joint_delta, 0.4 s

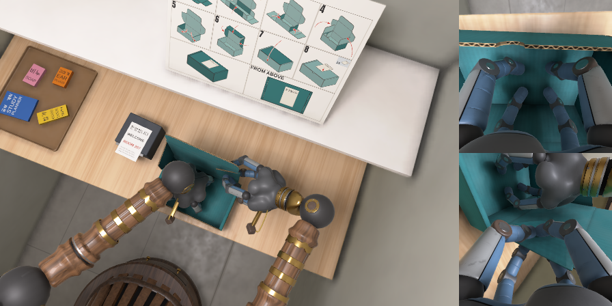R joints 35 26 -27 67 67 -93 -44, 716 -206 160, 10 82 -56, 78 29 56, 13, tips 0 -11 175, 13 -1 175, -1 22 172, -21 2 175. L joints -32 28 2 60 -1 -87 -17, 648 -92 22, 0 0 -100, -69 73 0, 52, tips 0 37 180, 37 -2 180, 0 -35 179, -35 0 179. Torso joints 564. Base. Camera 573 -261 1134, 21 8 -97, 35 -94 0

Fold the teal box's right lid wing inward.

R515506506490499484486517t500487501i513501501m501513503r489499501 L499490498496493524506496t500497499i496505500m500500500r500500501 T499 B500500500
